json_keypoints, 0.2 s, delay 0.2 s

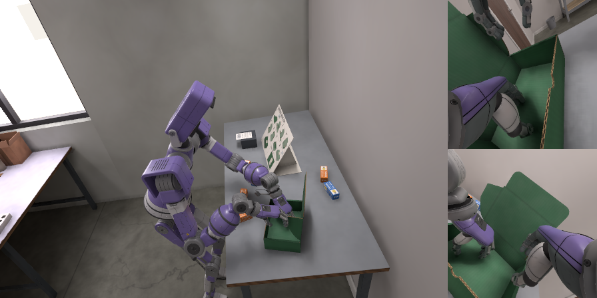R 490 -167 151, 24 3 -97, 96 16 24, 49, tips 15 15 124, 21 79 125, 4 79 125, -13 80 121. L 512 -43 22, 5 4 -100, -61 79 0, 50, tips 16 -15 124, 21 -81 126, 4 -80 125, -13 -81 121. Base. Camera 591 -1043 1226, -24 78 -58, 97 18 -17
{"right": {"points": [462.2, -169.7, 267.7, 457.6, -172.1, 143.0, 523.3, -160.9, 159.3], "thumb": [14.8, 15.0, 124.2], "index": [21.3, 78.7, 125.3], "middle": [3.8, 78.5, 125.1], "ring": [-13.0, 79.5, 121.1]}, "left": {"points": [505.7, -47.8, 141.8, 490.5, -15.2, 22.1, 533.4, -70.6, 22.0], "thumb": [15.5, -15.5, 124.3], "index": [21.4, -80.7, 126.2], "middle": [4.2, -80.3, 125.0], "ring": [-12.8, -80.7, 121.2]}, "base": [0.0, 0.0, 0.000]}

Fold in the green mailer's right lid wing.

{"right": {"points": [477.8, -129.2, 254.4, 462.4, -141.8, 131.1, 523.8, -111.8, 139.7], "thumb": [14.8, 15.7, 124.6], "index": [21.3, 79.5, 125.3], "middle": [3.8, 79.5, 125.1], "ring": [-12.0, 79.5, 122.1]}, "left": {"points": [503.9, -30.3, 232.1, 490.2, 5.5, 112.7, 533.3, -53.1, 112.4], "thumb": [15.5, -12.5, 124.3], "index": [21.4, -80.7, 125.2], "middle": [4.2, -80.6, 125.0], "ring": [-12.8, -80.9, 121.3]}, "base": [0.0, 0.1, 0.000]}
